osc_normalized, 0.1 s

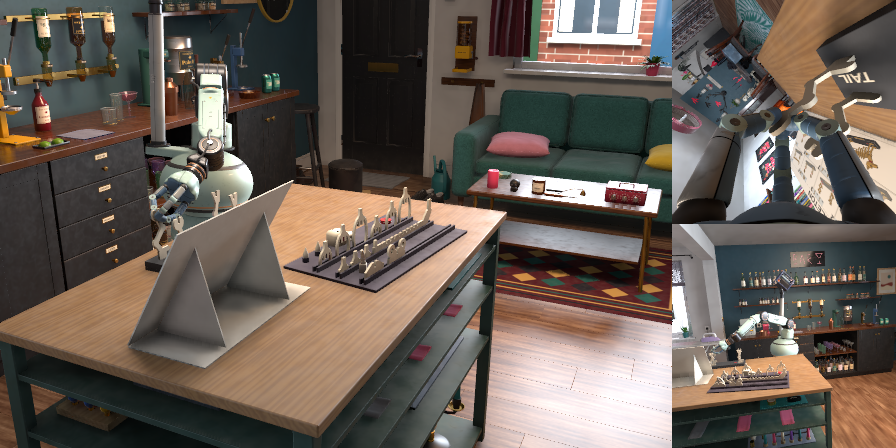R -767 -390 136, -88 2 -47, 15 -94 -32, 1, tips 0 -11 146, 0 6 142, -8 2 146. Base. Camera -2055 -1568 683, 84 44 -32, 46 -89 0

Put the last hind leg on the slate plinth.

[-0.001, -0.002, -0.003, 0.000, 0.000, 0.000, 0.63, 0.000, 0.000, 0.000, 0.000, 0.000, 0.000, 0.000, 0.003, 0.006, 0.000, 0.000, 0.000]
